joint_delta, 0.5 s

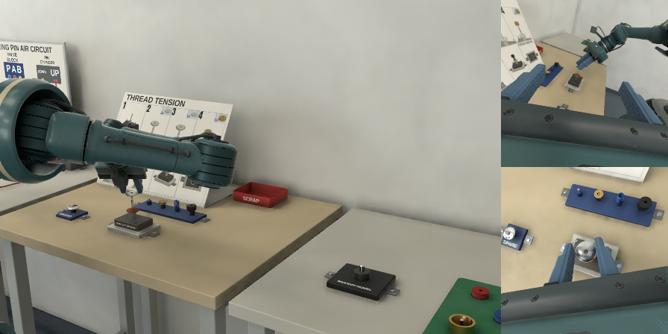R joints 63 59 -77 135 -142 73 62, 436 -165 111, 61 17 -78, 28 -96 1, 31. L joints 29 36 -8 94 -57 84 -59, 456 165 242, -3 -100 -7, -100 2 6, 110. Torso joints 418. Base. Camera -757 -913 574, 90 33 -29, 34 -94 -1

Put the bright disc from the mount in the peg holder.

R554387531323571495414469 B500500500
